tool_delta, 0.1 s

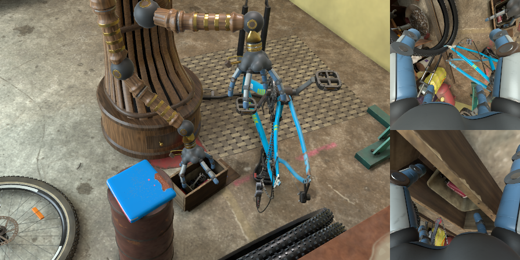R 87 1745 1351, 27 91 -31, 76 0 65, 175, tips 0 -97 179, 146 0 157, 0 97 179, -146 0 158. L 285 1103 1263, 14 91 -38, -87 30 40, 195, tips 0 110 179, 110 0 179, 0 -110 179, -110 0 179. Camera 1846, 3 72 69, 100 -4 0

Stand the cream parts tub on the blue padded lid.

R510500522500500500483t500513500i501500500m500490500r500500500 L500500500
